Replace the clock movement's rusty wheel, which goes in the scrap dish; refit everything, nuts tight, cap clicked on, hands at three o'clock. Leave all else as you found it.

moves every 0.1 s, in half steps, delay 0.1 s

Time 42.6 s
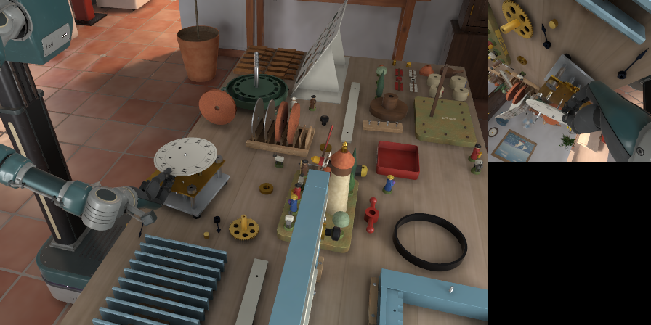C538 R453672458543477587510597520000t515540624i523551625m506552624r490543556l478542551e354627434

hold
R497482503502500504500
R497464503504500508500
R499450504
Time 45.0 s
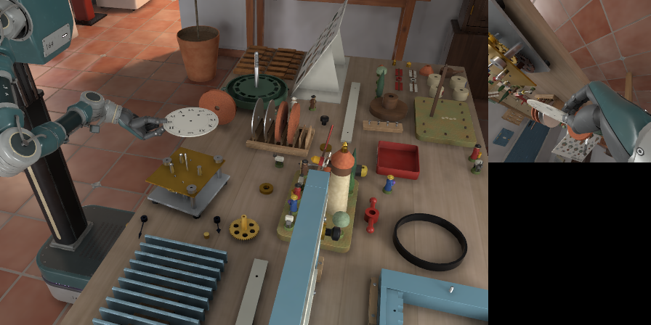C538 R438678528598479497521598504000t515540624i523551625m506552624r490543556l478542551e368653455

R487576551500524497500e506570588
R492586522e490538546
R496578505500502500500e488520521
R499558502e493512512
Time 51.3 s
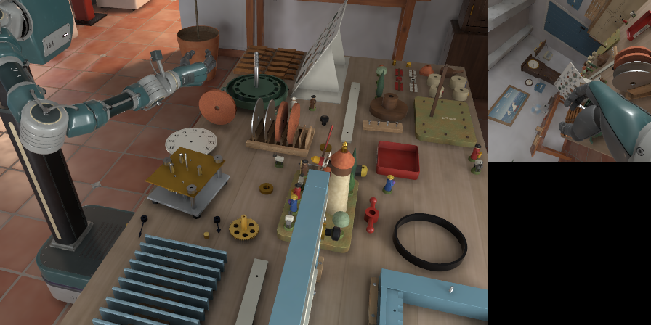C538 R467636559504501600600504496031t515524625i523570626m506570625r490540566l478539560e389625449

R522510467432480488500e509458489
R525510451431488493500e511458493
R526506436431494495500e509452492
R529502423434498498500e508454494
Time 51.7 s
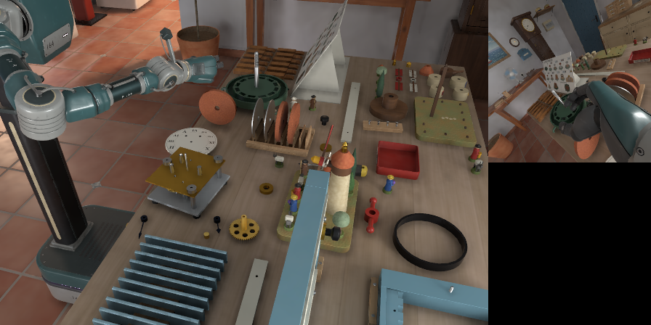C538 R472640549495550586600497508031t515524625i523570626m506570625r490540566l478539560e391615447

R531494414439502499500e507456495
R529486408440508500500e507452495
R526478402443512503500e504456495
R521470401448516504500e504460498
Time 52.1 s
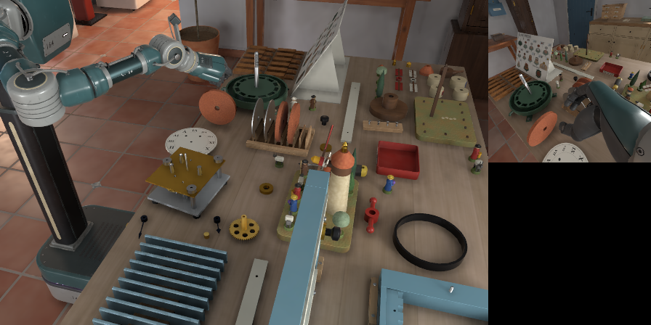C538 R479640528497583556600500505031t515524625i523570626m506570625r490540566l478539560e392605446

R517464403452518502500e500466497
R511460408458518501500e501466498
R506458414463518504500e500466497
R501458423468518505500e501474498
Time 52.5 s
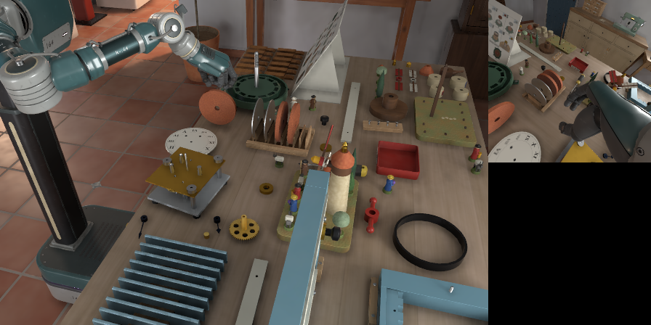C538 R483632502501598522599501489031t515524625i523570626m506570625r490540566l478539560e391597445

R499458432472518503500e500480500
R496464445477516502500e502482501
R494470457482514503500
R494474467486510501500
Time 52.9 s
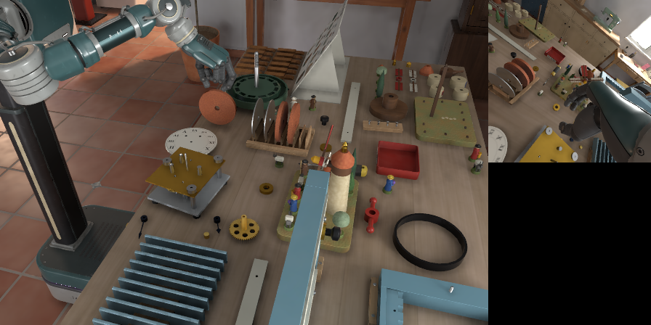C538 R483624489501600506598501478031t515524625i523570626m506570625r490540566l478539560e391593445

R495482478490508500500
R496490489494504501500
R498494499
hold
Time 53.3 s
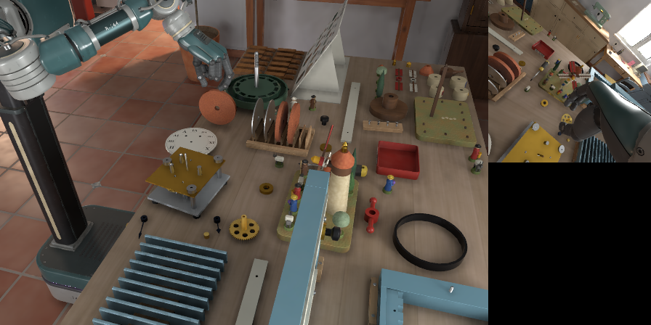C538 R483621484500600500596500473031t515524625i523570626m506570625r490540566l478539560e391591445

hold
hold
R497518503
R497538503
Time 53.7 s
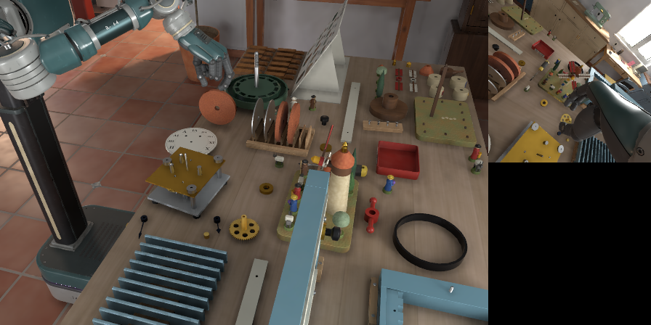C538 R483622484500600500596500474031t515524625i523570626m506570625r490540566l478539560e391592445

R497564503
R497582503
R497594503
R497596503500502500500
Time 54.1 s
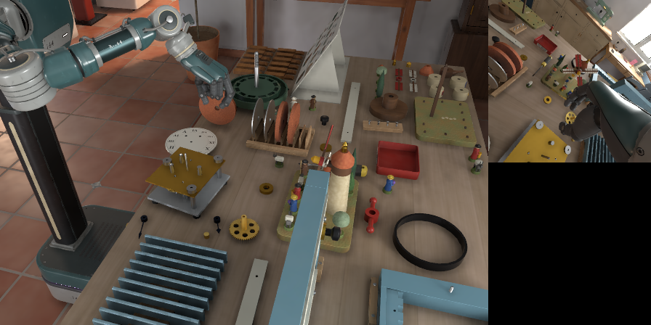C538 R483639485500600500596500474031t515524625i523570626m506570625r490540566l478539560e389600444

R497596503
R499596502e497540503
R499594502e499534504
R497586503
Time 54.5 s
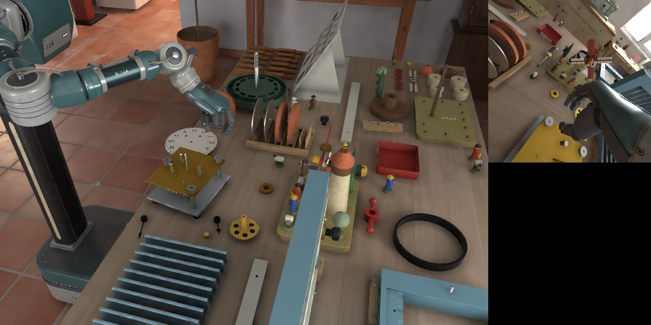C538 R483660485500600501596500473031t515524625i523570626m506570625r490540566l478539560e389609444

R496566502498500499500
R496544502
R497520503
hold
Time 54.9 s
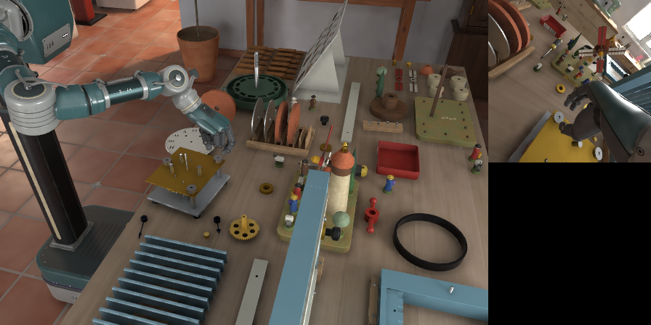C538 R482671485500600500596500473031t515524625i523570626m506570625r490540566l478539560e388614445

R500498503
hold
R500500503
R497514503499500502500
R497530503t500505500i500497500m500498500
R497538503t500507500i500494500m500495500
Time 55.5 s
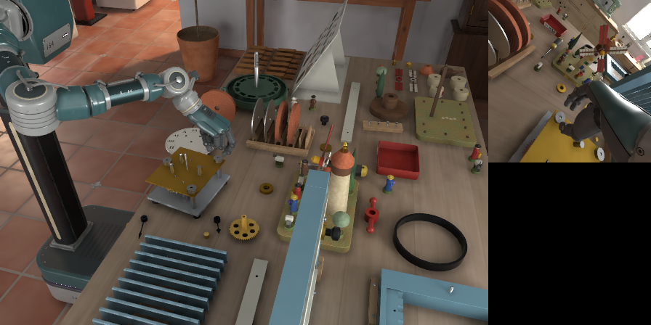C538 R482673485500600500596500473031t515524625i523570626m506570625r490540566l478539560e389615446

R499536502500498500500t500507500
R499520502t500506500i500494500m500495500
Rt500501499i500494500m500495500
Ri500499499m500495500
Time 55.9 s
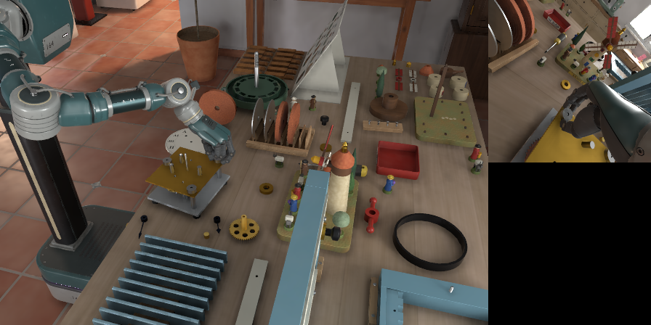C538 R482679485499600500597500474020t515529625i524564626m506564625r490540566l478539560e389617447

Rt501510498i499495499m500498499
Rt502524493i498490497m500493497r500500498l501500498
Rt504534487i498485495m500489494r500500497
Rt504535485i498483493m499486493r500500497l501500497
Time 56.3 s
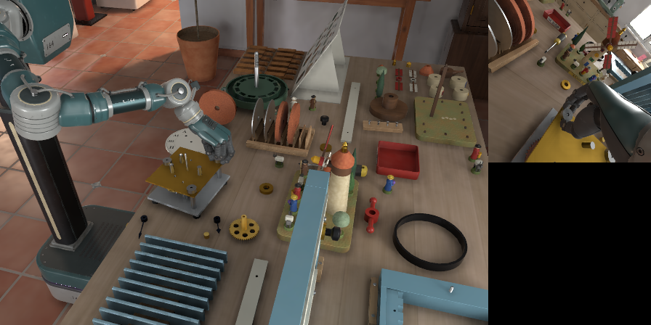C538 R482679485499600500597500474017t514531625i523563626m506563625r490540565l479539559e389617447

Ri497482493r500500497
R499500504500496500500r500500497l501500497
R499498502500466500500t506534484r500500497
R497500500500434500500r500500497l500500498e487472481
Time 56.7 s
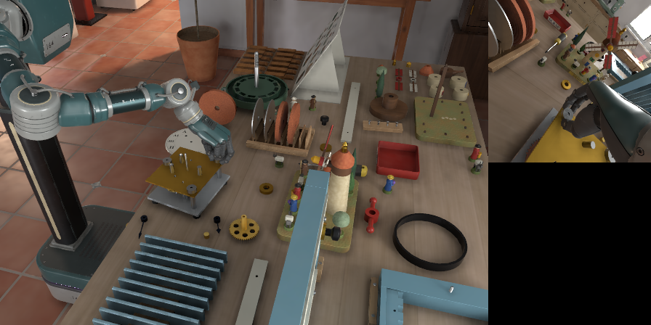C538 R482679485499600500598501478016t514532624i523563626m505562625r490540561l479539555e388617446

R497500500500424500500t505534485i498482493r500501497l500500498
R499498502500428500500
R500498503500430500500t500532486i497480493r500501498l500501498
R500498503501432498500
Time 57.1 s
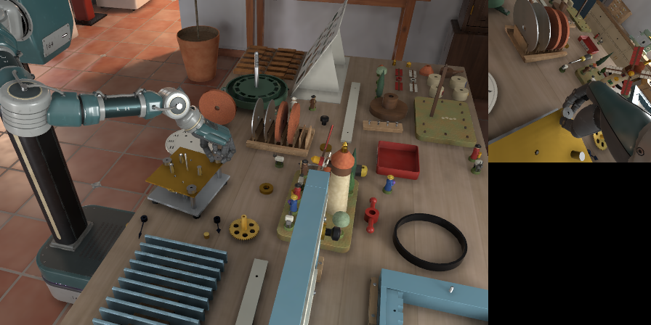C538 R482679484499600499593501537014t518533624i525563626m505562624r490541558l479539553e386613444

R502498501501430498500
R500498503500428500500r499501499l500501499
R500498503501436498500e524532530
R499498504501462498500
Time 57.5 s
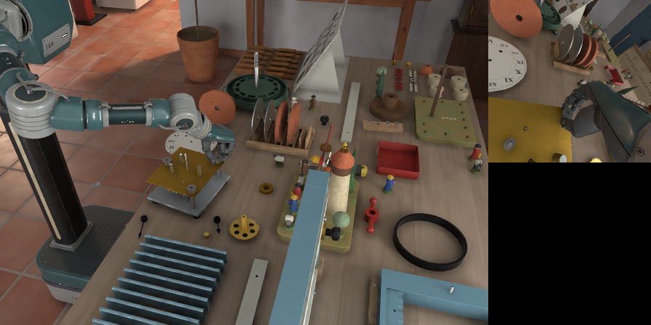C538 R482679484500600499567501574015t517533624i525563626m505561624r490542557l478541551e390618448

hold
hold
Rt499530487i496483493m501488494r500501499l500501500
Rt499514496i498492498m501494498r500501500
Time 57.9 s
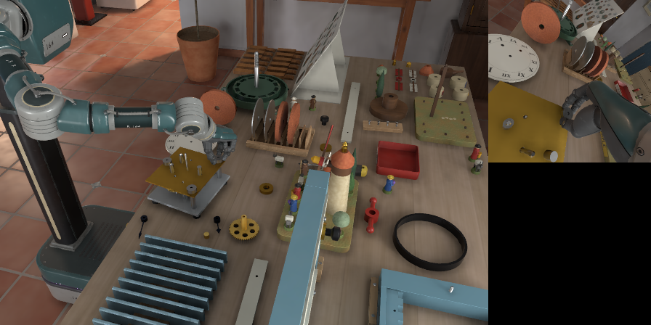C538 R482679484500600500559500581015t517533624i525563626m505561624r490542556l478541551e391619449

Rt501500500i501500500m499500500r500499500l500499500
Rt500499500i501501500m499501500r500499500l500499500
Rt500499500i500502500m500502500
R499500502t500499500i499502500m500502500
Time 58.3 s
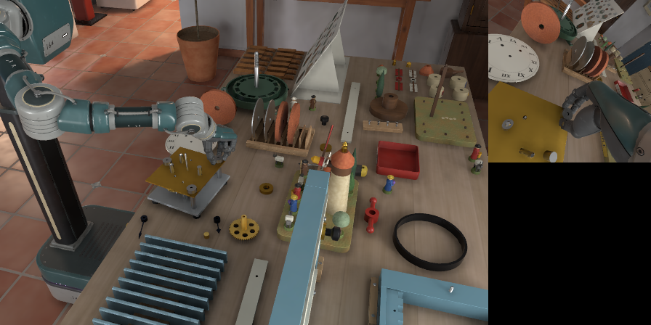C538 R482679484500600500559500581020t517529625i525565626m504563625r490541556l478541551e391619449

Rt500498500i500504500m500504500
Rt499494499i500504499m501506500r500499502l500500503
Rt498495499i499503499m501504500r500499506l501499503
Rt498497500r500499505l501499506
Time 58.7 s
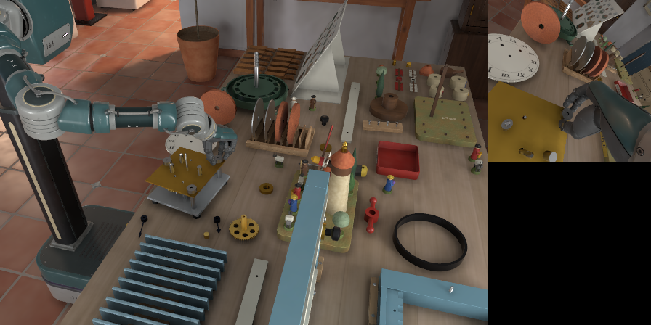C538 R483679484500600500559500581028t517526625i525568625m505568625r490541557l478541553e391619449

Rt499500500m501500500
R512496492t499501500r500501504l501499504
R532496480t499502500r500500504l501499503
R531496484t500505500i500496500m500496500
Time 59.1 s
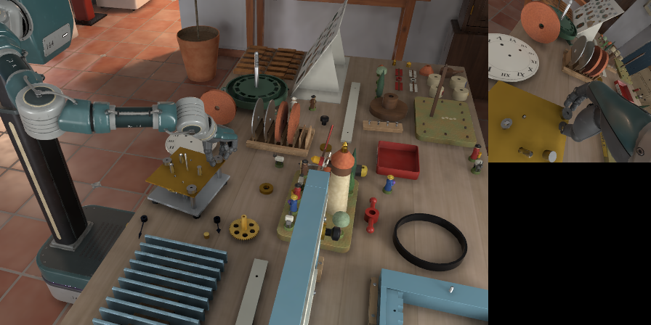C538 R485679483500600500559500581030t515524624i524569625m506569625r490541564l479539558e394619451

R512498495t500505500r500500502
R500496500i500496500m500496500r500500501
Rt500504499i500499500m500499500
Rt500499500
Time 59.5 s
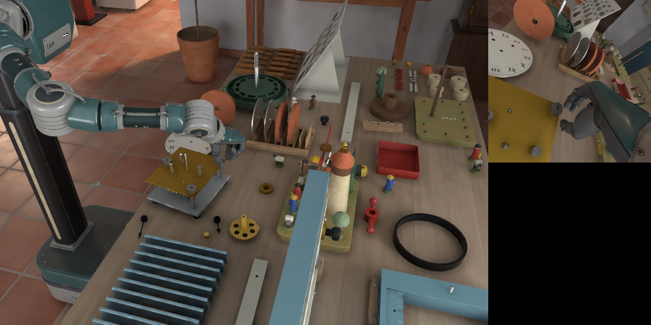C538 R488679481500600500559500581020t515529624i524565625m506565625r490540566l479539560e395619453

Rt500504499i500498500m500498500
R479500506t501515495i499493498m500493497r500500497l500500498
R451498512t500499500i500501500m500500501r500500499l500500499
R440498529i500501501m500502501r500500501l500501500
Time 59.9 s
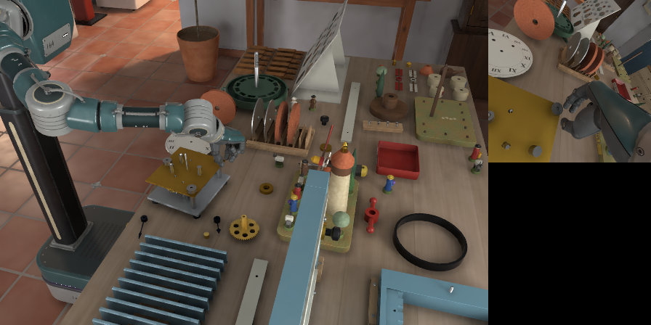C538 R486679482501600500559500581008t516539622i523564625m506560623r490540565l479539559e391619449

R443502551t500490503i501499500
R481502542t501503500i500495499m501494498r500500501
R535500508t500499501m500497499
R561500475
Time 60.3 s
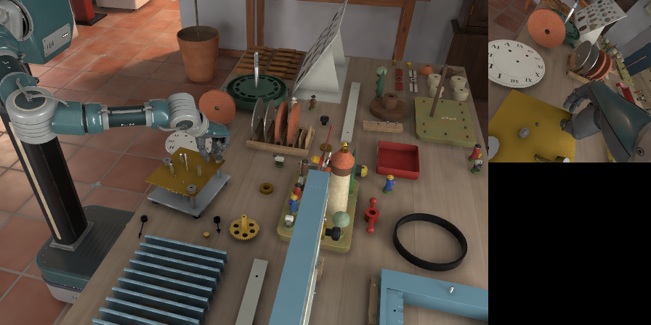C538 R479679488501600500559500581017t515532624i524565625m506562625r490540566l479539559e390620449

R552500452t498499500i500499500
R514498460
R461498497t496504498e467492468
R438496529t499501499
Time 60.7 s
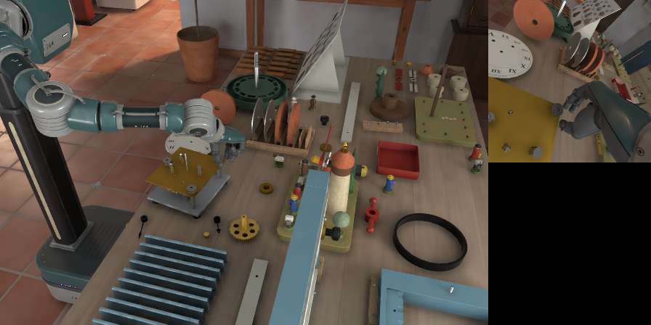C538 R486679481500600500559500581019t515529624i524564625m506564625r490540566l479540559e392619449

R440498554
R481500542499500502500i500494499m501497499
R535500508t500500501i500499500
R560500474
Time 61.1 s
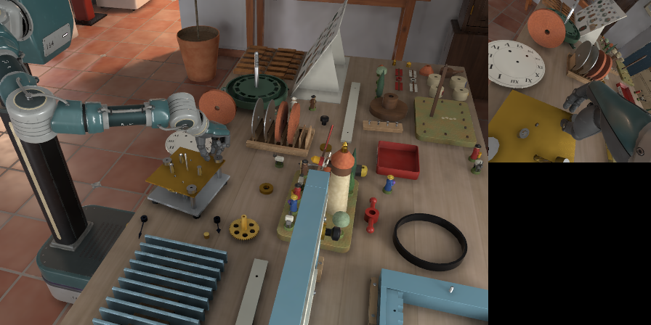C538 R481679488500600500559500580019t516529624i524563625m506564625r490540566l479540559e391619449

R551500451
R513500462t492507499
R461500497
R438496529e452494458
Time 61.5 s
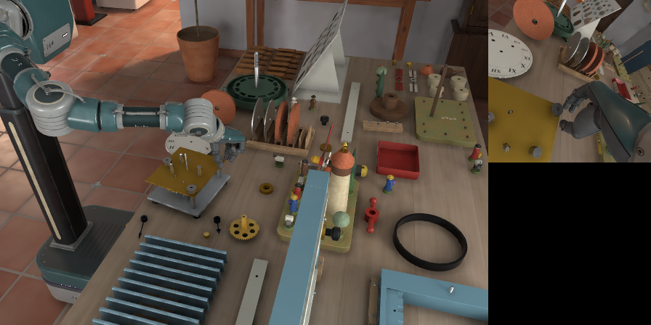C538 R485679482500600500559500580020t515530625i524567626m507563625r490540566l479540559e392619450

R440496554
R480500540t501500500i500494499
R535500508i500499500
R561500475
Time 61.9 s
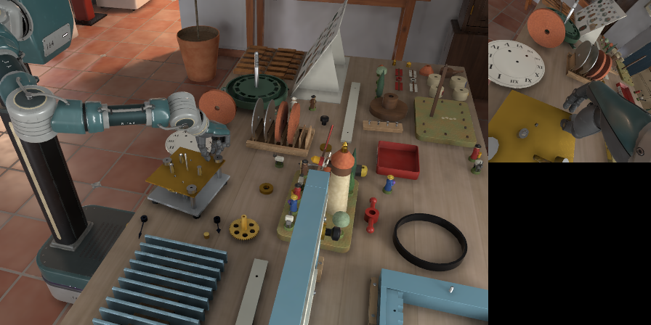C538 R479679488500600499559500580018t515530625i524563625m507564625r490540566l479540559e390619449

R551500454
R513498462
R460498495t496504499
R436496531t499501499e452496458
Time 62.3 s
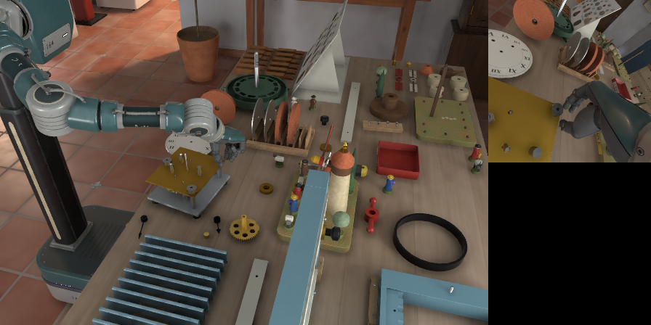C538 R486679481500600500559500581019t516529625i524564626m507563625r490540566l479540559e392619450

R440498554e464494471
R481500542i499494498
R535500508i500499499
R560500474
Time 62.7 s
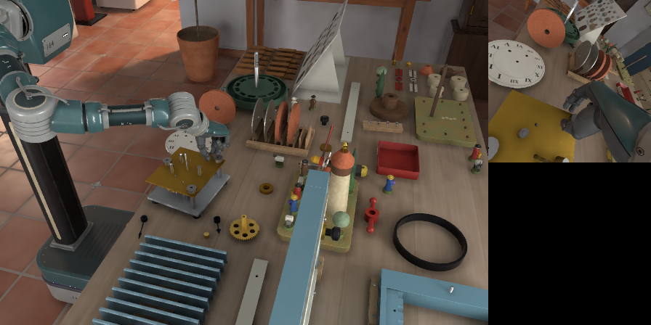C538 R481678488500600499559500580019t517529624i524563625m507564625r490540566l479540559e390619449

R551500451t498501500
R513498462
R460500498t497504500i500500501
R438496529t500501500e453496459
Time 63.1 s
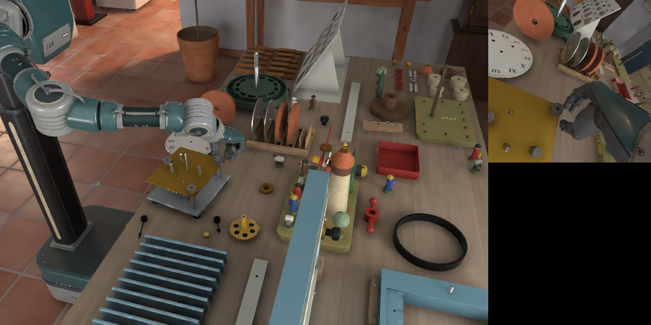C538 R486679481500600500559500581019t515530624i524564625m507563625r490540566l479540559e392619449

R440498554e466494472
R481500542i499494499
R535500508i500499499
R560500474
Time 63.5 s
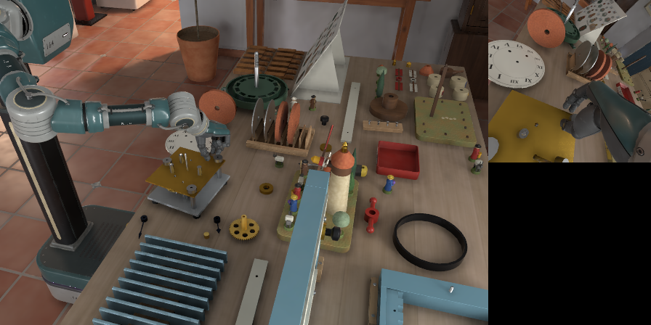C538 R479678488500600499559500580018t515530624i524563626m507564625r490540566l479540559e391619449

R551502451i500501500
R513500462
R460498498t496504499
R436494531t499501500e450496457
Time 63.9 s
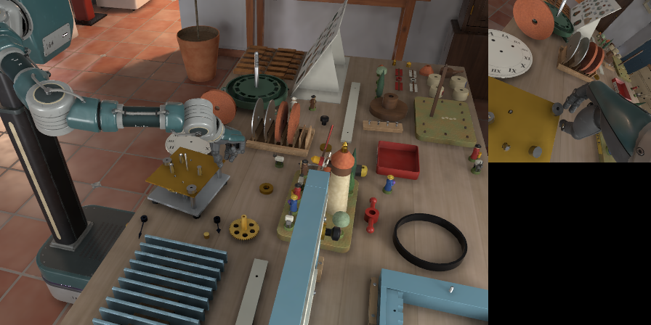C538 R486679481500600500559500580019t515529624i524564625m507563625r490540566l479540559e392619450

R441498553e464494471
R483500540i500494499
R535500508i500499500
R559500476
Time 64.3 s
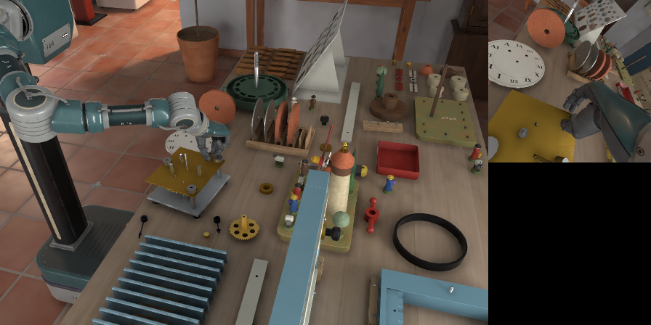C538 R480678488500600499559500580019t514530625i524563625m507564625r490540566l479540559e391619449

R551500454
R513498462t492507499
R460500495
R438496529t500501500
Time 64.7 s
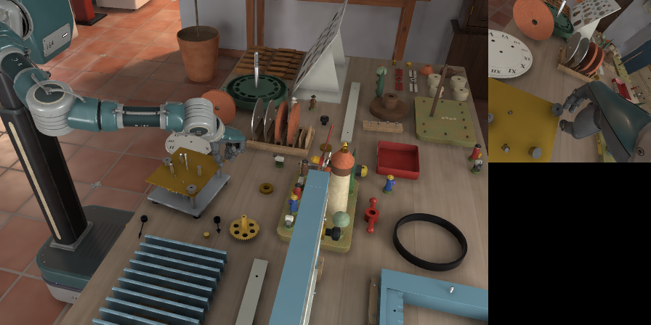C538 R486679481500600500559500581019t515530625i524564626m507563625r490540566l479540559e392619449

R440498554e466496472
R481500542i500494499e500498500
R535498508i500498499e536500529
R559500476
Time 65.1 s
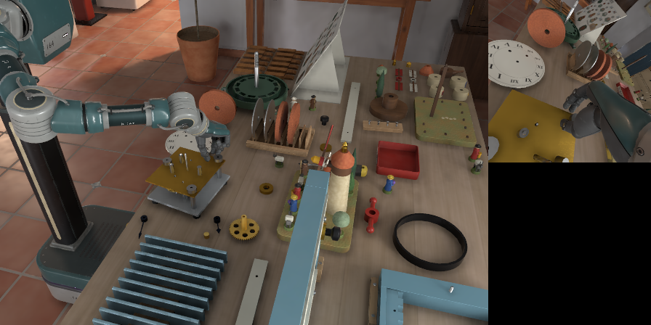C538 R479678488500600499559500580018t515530625i524563626m507564625r490540566l479540559e390619448

R552500452i500501500
R513500462t492507498
R461500497
R436496531t499501499
